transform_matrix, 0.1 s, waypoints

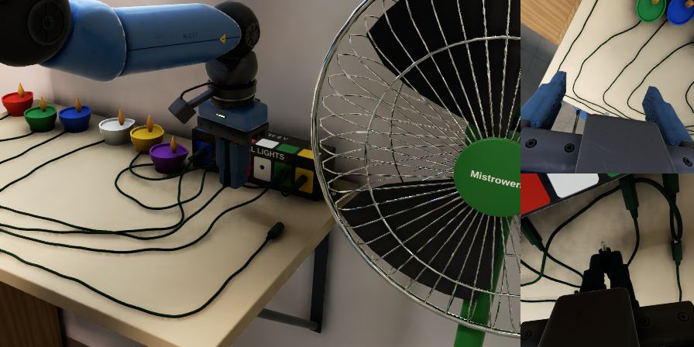R 413 -432 53, 2 -1 -100, -55 -84 0, 12. L 569 41 228, 0 0 -100, 0 -100 0, 94. Base. Camera -432 -538 505, 88 7 -46, 9 -100 2
right matrix: 0.838 -0.545 0.018 0.413 -0.545 -0.838 -0.010 -0.432 0.020 -0.002 -1.000 0.053; gripper: 0.012
left matrix: 1.000 0.002 0.000 0.569 0.002 -1.000 0.000 0.041 0.000 0.000 -1.000 0.228; gripper: 0.094
base: 0.000 0.000 0.000

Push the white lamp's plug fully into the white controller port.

right matrix: 0.907 -0.420 0.032 0.431 -0.420 -0.907 -0.013 -0.448 0.034 -0.002 -0.999 0.050; gripper: 0.000
